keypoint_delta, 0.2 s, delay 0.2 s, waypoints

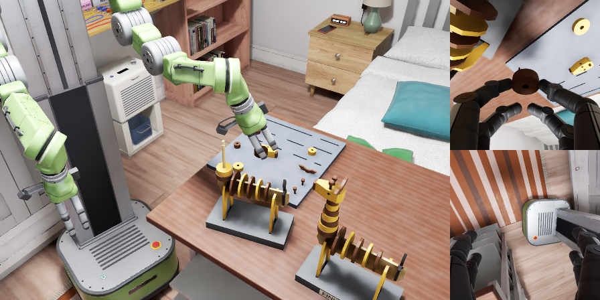R -443 762 732, -14 97 18, -61 -23 76, 126, tips 18 -74 147, 18 74 147, -18 74 147, -18 -74 147. L 95 660 852, 42 91 8, -22 1 98, 32, tips 18 25 146, 18 -24 146, -18 -11 143, -18 11 143. Base. Camera 855, -2 62 79, 100 3 0

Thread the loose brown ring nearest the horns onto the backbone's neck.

R500500501502498498501501498t500500500i500500500m500500500r500500501 L451420467499500492497500520t500491497i500514496m500500500r500500500 B500500500
